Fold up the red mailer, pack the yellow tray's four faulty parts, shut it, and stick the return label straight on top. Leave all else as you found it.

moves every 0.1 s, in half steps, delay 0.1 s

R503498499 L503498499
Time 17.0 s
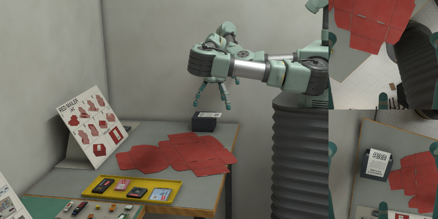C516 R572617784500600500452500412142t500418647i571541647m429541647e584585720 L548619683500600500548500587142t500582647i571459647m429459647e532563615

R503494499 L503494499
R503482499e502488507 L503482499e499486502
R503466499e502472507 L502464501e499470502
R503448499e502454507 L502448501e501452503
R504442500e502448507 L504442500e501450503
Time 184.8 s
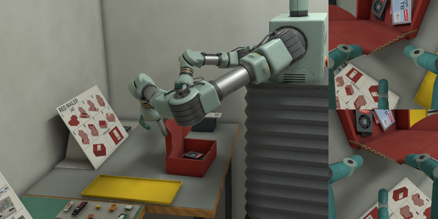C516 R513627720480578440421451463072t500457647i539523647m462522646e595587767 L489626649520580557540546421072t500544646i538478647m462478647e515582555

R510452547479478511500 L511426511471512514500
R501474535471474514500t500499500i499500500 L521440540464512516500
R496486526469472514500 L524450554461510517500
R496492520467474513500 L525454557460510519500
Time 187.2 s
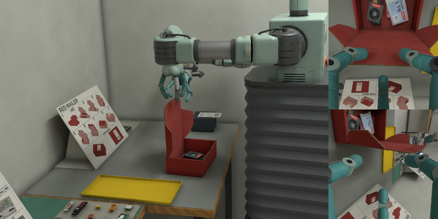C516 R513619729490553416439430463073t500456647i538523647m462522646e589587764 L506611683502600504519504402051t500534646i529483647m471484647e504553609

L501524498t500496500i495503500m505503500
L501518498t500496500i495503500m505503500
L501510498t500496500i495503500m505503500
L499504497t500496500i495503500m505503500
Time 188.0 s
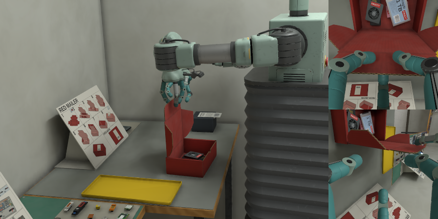C516 R514619729490553416439430463073t500456647i538523647m462522646e589587764 L506615683502600504519504402026t500524647i518490647m483490647e504556610

Lt500494500i495503500m505503500
Lt500494500i495503500m505503500
Lt500494500i495503500m505503500
L501496498t500494499i495503499m506503499
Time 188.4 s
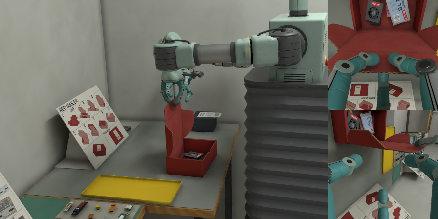C516 R514619729490553416439430463073t500456647i538523647m462522646e589587764 L506615683502600504519504402013t500516647i512493647m489493647e504556610

Lt500494499i495503499m506503499
L499496497t500494500i495503500m501501500
Lt500501500m501500499
L499498497t500501500i494503499
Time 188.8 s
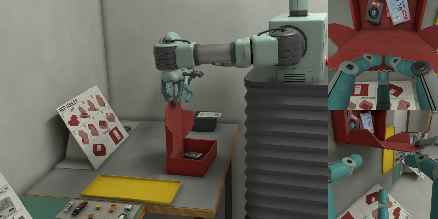C516 R514619729490553416439430463073t500456647i538523647m462522646e589587764 L505615683502600504519504402005t500511647i508496648m490494648e504556610

Lt500487493i484509489m519511488
L501498496501500503500t500474484i470516473m532519473
L511500494505500515500t500468475i463520458m540523458e499514491
L523504490511500528500t500470476i464519460m539522459e498514484
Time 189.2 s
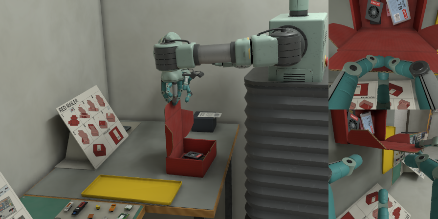C516 R513619729490553416439430463073t500456647i538523647m462522646e589587764 L505616683499600505519505402000t500507645i505499645m492496646e504557609

L531508486513500537500
L534514485516500543500t500471478
L531522486516500543500
L528530487514500542500
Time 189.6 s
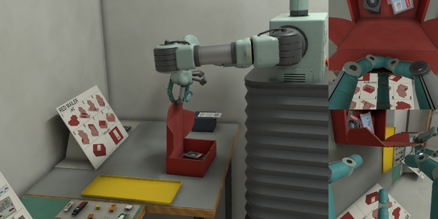C516 R514619729490553416439430463073t500456647i538523647m462522646e589587764 L510617681473595515516519403000t500507644i505499645m492496646e504558606

L526540489514500542500i465519462
L523548490514500542500
L521556491513500539500m538522460e511556526
L516558493513498539500i465519462m538522461e514566529
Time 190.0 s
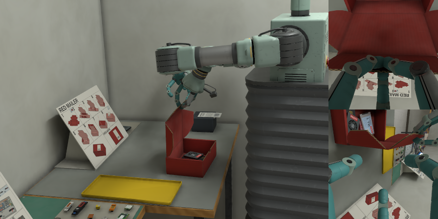C516 R514619729490553416439430463073t500456647i538523647m462522646e589587764 L513621680448582524508532406000t500507644i505499645m492495645e505562609

L513556494513498539500
L511556494511500539500
L508554495512500537500m540523461
L507556494510500534500
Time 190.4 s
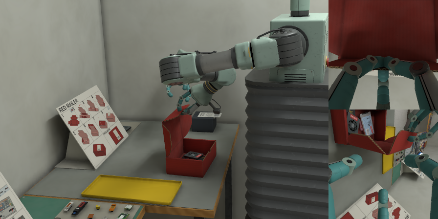C516 R514619729490553416439430463073t500456647i538523647m462522646e589587764 L514626680426560531497543410000t500507645i504499645m490495646e508573616

L504556495511500532500t500472479i467518465m539522464
L504554495508498529500t500475482i470516470m536521469
L504544495504498517500t500479486i474514476m533519475
L507532494498498499500t500482489i478512481m530517480
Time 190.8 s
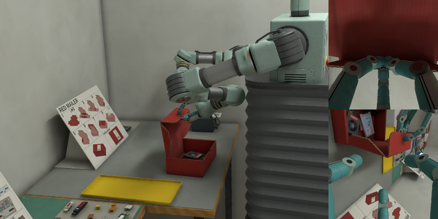C516 R514619729490554416439430463073t500456647i538523647m462522646e589587764 L513631681414537535486549414001t500508645i504499645m488494647e513588616

L507512494491500479500t500486492i482509486m526515484e487464506
L509498493485500462500t500490495i487507491m522512488e474430505
L507484492482500452500t500494497i492504495m518509492
L507480494481500450500t500497498i496501497m514507494
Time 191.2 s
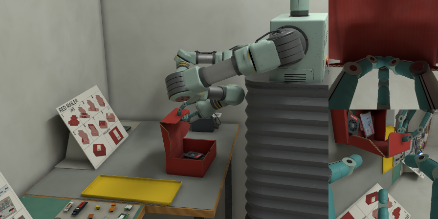C516 R514619729490553416439430463073t500456647i538523647m462522646e589587764 L514630680420551533492545411004t500509646i505498646m486493648e510580617

L505476493483500450500t500496498
L504474495482500452500
L500470496484500453500
L496468499485500456500
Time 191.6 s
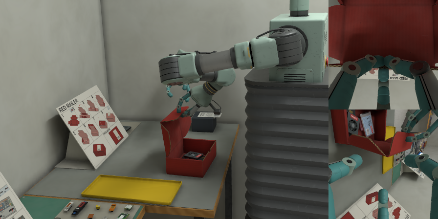C516 R514619729490553416439430463073t500456647i538523647m462522646e589587764 L514626680438574527504537407005t500509646i506498646m486493649e506567613

L496478499489500468500
hold
L501498498
hold
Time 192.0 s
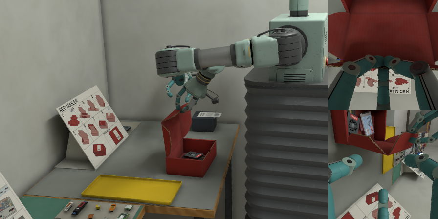C516 R514619729490553416439430463073t500456647i538523647m462522646e589587764 L514623680448582523508532406004t500509646i506498646m487493648e505562610

hold
hold
Rt500496500i504502500m496502500 Lt500497498m512506494
Rt500487500i511506500m489507500 Lt500509501i506495501m501500498
Lt500530503i527483503m479487501
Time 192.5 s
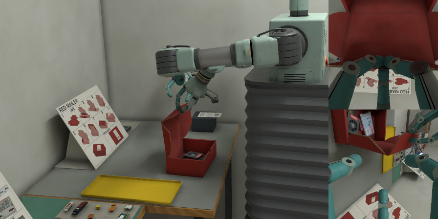C516 R514619729490553416439430463081t500451647i542524647m458524646e589587764 L514623680448582523508532406005t500510646i507498646m488494648e505562610

Rm492505500 Lt500541502i541475502m464479500
Lt500536500i537478500m466480499
Lt500522498
Lm491494498
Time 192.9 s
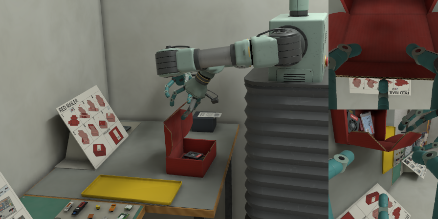C516 R513619729490553416439430463098t500443647i549528647m451529647e589587764 L514624680449583523509531405090t500553648i546474648m454474647e505562610

hold
hold
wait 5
L504494495
L513480490
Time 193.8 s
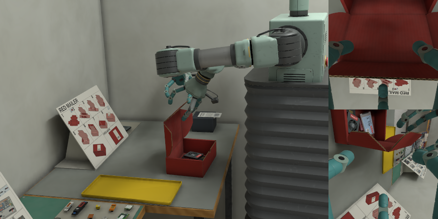C516 R514619729490553416439430463098t500443647i549528647m450529647e589587764 L514623680449583523509531405098t500557647i550471647m451471647e505562610

L521464485
L524448471
L519442452
L497450426
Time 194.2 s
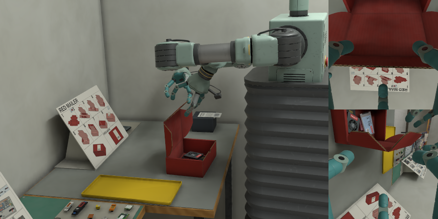C516 R514619729490553416439430463098t500443647i549528647m450529647e589587764 L517616676449583523508531405098t500557647i550471647m451471647e504553609

L474466406501500496500
L455482399506504490500
L451492406512508481500e505548315
L455500427516512474500
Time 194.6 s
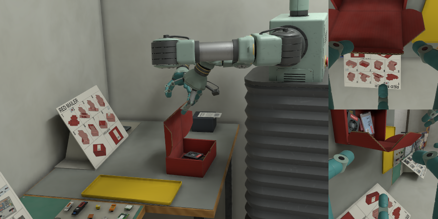C516 R513619729490553416439430463098t500443647i549528647m450529647e589587764 L511611659455585527508534406098t500557647i550471647m451471647e502554583

L462504449520512469500
L467508468523514468500
L470510478523514468500
L472514483520516469500
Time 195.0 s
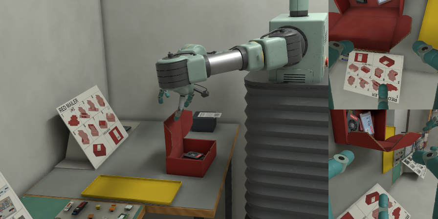C516 R513619729490554416439430463098t500443647i549528647m450529647e589587764 L505613652475588541509545411098t500557647i550471647m451471647e509562558

L475514486520516469500
L475514486523516468500
L475514488523514468500
L473514485523514468500
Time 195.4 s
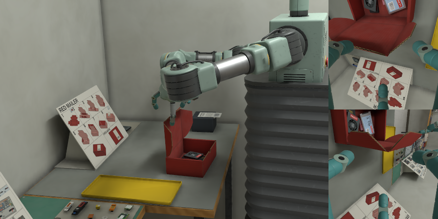C516 R513619729490553416439430463098t500443647i549528647m450529647e589587764 L500616650498584555511554417098t500557647i550471647m451471647e514567548

L475516486521516467500
L475516488523516468500
R505498498 L476516489523516468500
R510506485 L476516489521514467500
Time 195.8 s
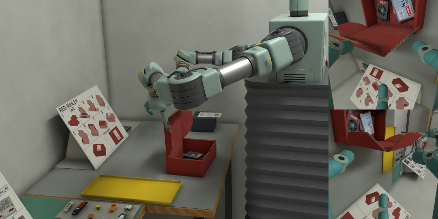C516 R513619729490554416439430463098t500443647i549528647m450529647e589587764 L496619648520573565516563424098t500557647i550471647m451471647e516573546

R515512472 L476516489521514467500
R519518462 L476516489521514467500
R519516462 L480514490522514470500
R515510473 L488508493516510481500
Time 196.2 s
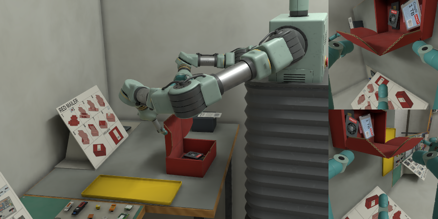C516 R516622723490554416439430462098t500443647i549528647m450529647e593591764 L491622646540558571523569431098t500557647i550471647m451471647e515579552

hold
hold
hold
R501508486 L511506511
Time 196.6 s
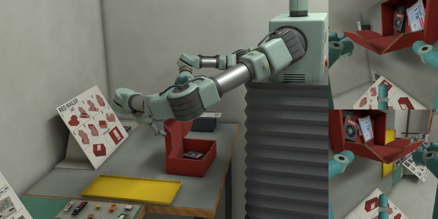C516 R517623721490554416439430463098t500443647i549528647m450529647e594591764 L491623645544553572525570433098t500557647i550471647m451471647e515581554

R499516470 L517516522
R498524456 L524524533
R496524455 L525524535
R496524455 L524524537
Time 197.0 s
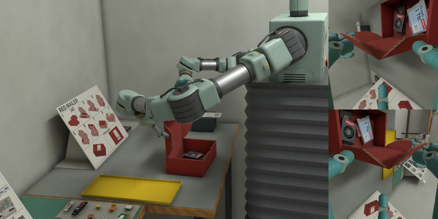C516 R516627715490554416439430463098t500443647i549528647m450529647e593595762 L494627650544554572525570433098t500557647i550471647m451471647e515584556

R498522461 L524522533
R499514474 L517514522
R501506486
hold
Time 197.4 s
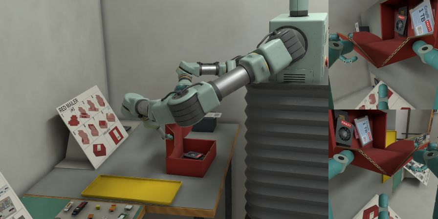C516 R515630710490553416439430463099t500443647i550529647m450529647e592598760 L497630655544554572524570433099t500557647i550471647m451471647e515586558

hold
hold
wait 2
R512500492507498505500t500510500i493496500m507496500 L514500501495500507500t500490500i493504500m507504500
R520502482514496508500t500513500i490494500m510494500 L527504502492502514500t500487500i490505500m510506500
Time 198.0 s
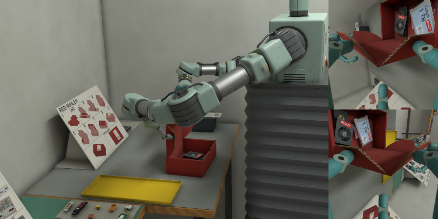C516 R515631710490554416439430462099t500443647i550529647m451529647e593598760 L497630655544554572524570433098t500557647i550471647m451471647e515586558

R529506475518496514500t500512500i490494500m510494500 L538506502492502521500i490505500m510506500
R534508474519498516500t500511500i490494500m510494500 L543508500495502524500t500490500i490506500m510506500
R532510478519500516500t500511500i490494500m510494500 L539510498495500524500t500489500i490506500m510506500
R528512479519502512500t500511500i490493500m510494500 L536510501494500521500t500488500i490506500m510506500e501488486
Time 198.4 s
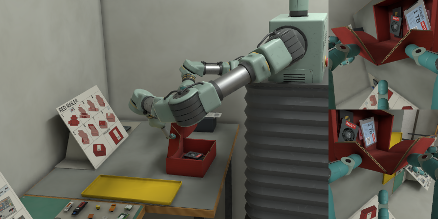C516 R520632706487562423446430453072t500457647i540524647m462522647e599599762 L503632655537562569515569429071t500544647i539478647m463478647e517585553

R522512481518502509500t500505500i501500500m504497500 L529510503491498518500t500495498i493504498m507504498e498488493
R518512481515504506500t500505500m504498500 L524510505492498514500e496490499
R510510485512504502500t500505498i493495498m506496498 L519510505492496510500m501501499e496496505
R507508488510504497500t500507498i488493498m508496498 L513510505490494503500
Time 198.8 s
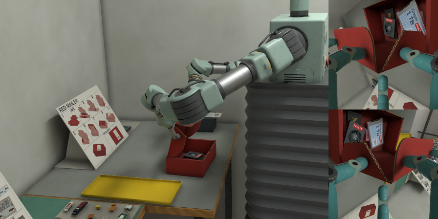C516 R524635703482569430449433446060t500465647i538522647m470517647e602600763 L507634655529569566508567426056t500538646i533481646m471483645e517583552

R502504490507506494500i489493498m506497498 L508508507489492500500i498502500
R500504494505508491500t500504499 L506506507491492496500t500495500i495503500m504502499
R500506494504510491500 L506506507491492495500
R500506494503508493500i494498499 L507506505493492495500
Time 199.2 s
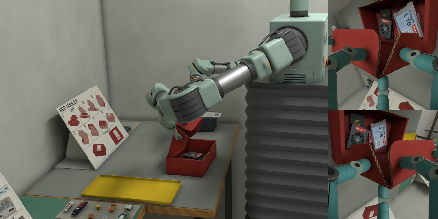C516 R524636701482573434444437446047t500470645i531517646m476514644e601600763 L508636656526573563511562423051t500535645i530482645m473484645e515582553

R500506494501508492500 L506506507493492495500t500496500i495503500m503502500
R500506496501508492500 L504506506493492495500t500496500m503502500
R500506496500510494500t500503500i494499499m502499500 L502506505496492494500i494502499
R500504496498508495500i495499500 L503506503498492495500
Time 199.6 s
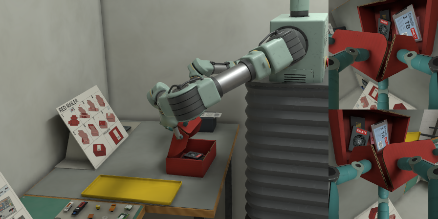C516 R524637701483575436438441448044t500471645i529516645m476514644e600599763 L509637657526575561517559421044t500531645i528484645m476486645e515581554

Rm502498500 L504504501500494496500
Ri496499500
Ri497500500m500500501
Rt500499501i498501500m498501501
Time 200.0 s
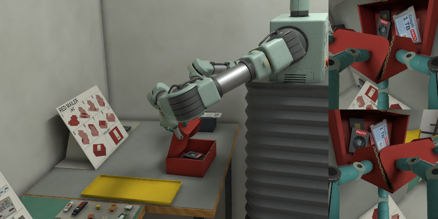C516 R524638701483574435436442450041t500473645i528515645m478513645e600599763 L509637657525575561520558421043t500530645i528484645m477487644e515581554

Rt500498501i499502500m497501501
R503504497501502503500i500502501m497502501 L504504501t500501501i498499500m498499501
R513510494506500513500t500498501i501502501m497502501 L516510498504498512500t500502501i499499501m497498501
R525516490510500525500 L528516494509498527500i499498501m496498501
R536520486512500537500 L539522489512498537500t500502501i500499501
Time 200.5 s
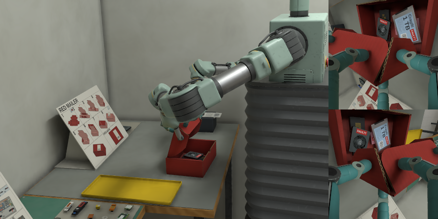C516 R525639700477575438440439448047t500471646i530518647m474515646e604601763 L510639656520575563517561422047t500532646i529482646m475485645e517582552

R541524484514500542500t500499500 L542524486515498540500m497499501
R540526485514500542500m499500500 L541528488514500542500t501500500i497502499m500500501
R536530486514500542500 L539530489514500542500m501501500
R533532487512500541500i500499500 L533532491515500540500t500497499i495503499m503502499
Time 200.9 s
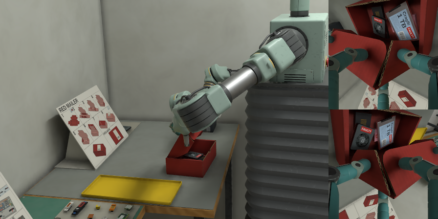C516 R532644698458572444458430442049t500469646i530518647m473515646e619608763 L517644654501572569499569428049t500533646i529482646m473485646e524589544

R530532488513500539500 L530532490513498537500t500496499
R525530490512500537500 L524530492512498535500t500495499i495503499m504502499
R522528493511500532500 L522528493510498534500i494503499
R519528495513500528500 L519526495507498531500i495503499
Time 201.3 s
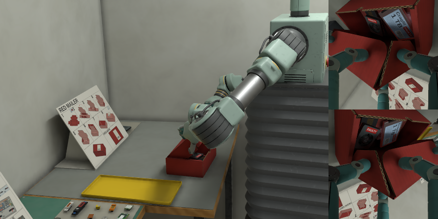C516 R536649696443564449474427437049t500469646i531517647m473515646e632615759 L521649653485565575483573434048t500532646i528482646m474485646e534599539

R517528494516502525500 L517526496504498529500t500497499i496503499m502501499
R516526491521506519500 L517526496495496528500t500498500i498502500m501500500
R516522491527510513500 L516524498485490527500t500499500
R514516492531514503500i499501500 L513518499476484523500i499501500m500499500
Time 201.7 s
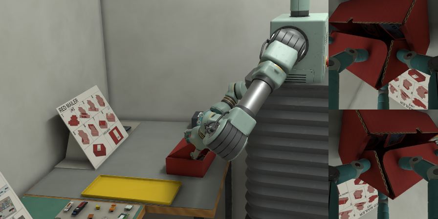C516 R539654695433562458482432429050t500469646i531517647m472516646e640621752 L524654652472562573472568432048t500532646i529482646m473485646e543608539

R512512492536518497500 L513514499469480518500t500499500
R509508493536524490500i499500500m501500500e490554425 L511510500466476515500i499501500
R508508495533524487500t500498501i498499500m500501500e480554419 L510508502466476510500
R507504498529518486500e471540435 L506504500466482506500i499501500m501500500
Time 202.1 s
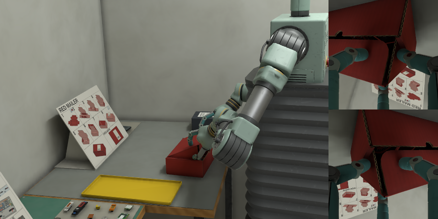C516 R540657695432571481470450419051t500469646i531518647m471516647e640630739 L526656651457571556476550417049t500532646i530483646m472484646e546618549

R506504500527506485500i497498500m500501500 L505504498468494505500
R505502504522490483500t500499500m501500500 L500502494472512500500t500502500i499501500m499499500
R503502508518474481500i497498500 L499504491474526496500
R504502512514466480500i496498499 L495504490477534493500i498501500m499500500
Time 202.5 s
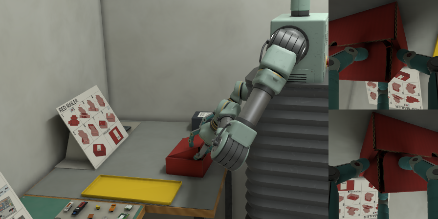C516 R542658695440580490469466411053t500467647i531517647m470518647e633632737 L527658650458580544472534410051t500533646i530483647m471483646e543620556

R504502512512464479500i495498499m503499500 L495502490478534491500i498501500
R505502508511474472500 L499502491473524485500
R506502502511486466500i495498499m503498499 L504500495469514480500
R504502500511494459500m504498499 L504500500466506476500m501501500
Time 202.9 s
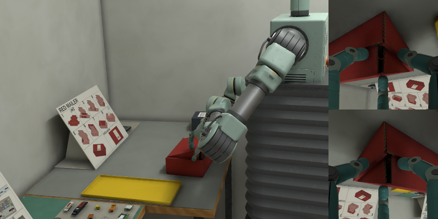C516 R543659697456589488480477405052t500467647i528516647m469518647e623627743 L526659648472589535460523411052t500534646i529484647m470482647e534614558

R503502497512496458500m505497498 L504500500465504474500
R503504497512498458500i501501500 L504502500465502474500m502501500
R503504497512496458500i502501501 L504502500465502474500
R503504499514496458500i503501500m505497499 L504504501465504474500
